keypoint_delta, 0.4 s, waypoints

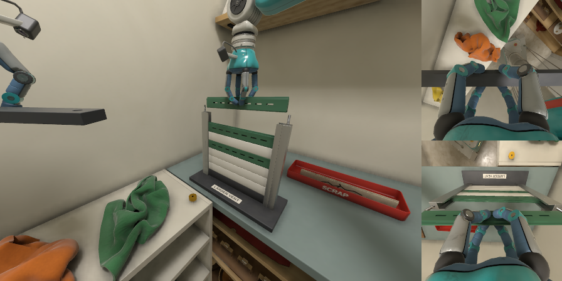R 86 40 422, 1 100 -4, -5 4 100, 11, tips 0 -12 122, 12 0 122, 0 13 122, -13 0 122. L -274 26 163, 1 100 1, 79 -1 61, 37, tips 0 25 122, 25 0 122, 0 -25 122, -24 0 122. Base. Head -12 21. Camera 364, 0 36 93, 100 0 0

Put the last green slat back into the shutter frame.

R500508500499500511501500489t500517489i474500482m500475483r526500482 L501499500487501490510500509t499479489i477507489m491522490r530507482 B500500499 E499500
